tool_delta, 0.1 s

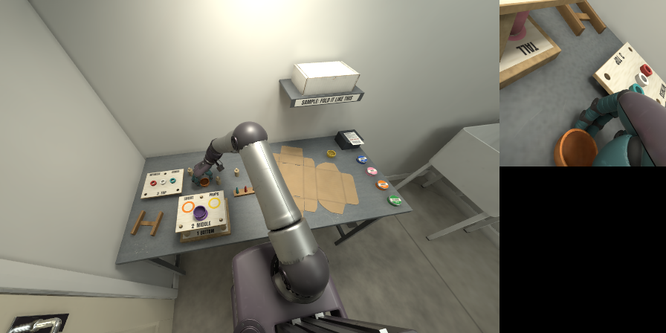R -245 756 509, 0 100 -1, -91 -1 -41, 45, tips 15 17 124, 24 77 125, 6 76 125, -10 40 64, -21 39 57. Base. Camera 787, 0 78 63, 100 0 0

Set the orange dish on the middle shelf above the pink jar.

R502501477500500499485t501510499i499492499m500493499r500500497l501500499 B500500500
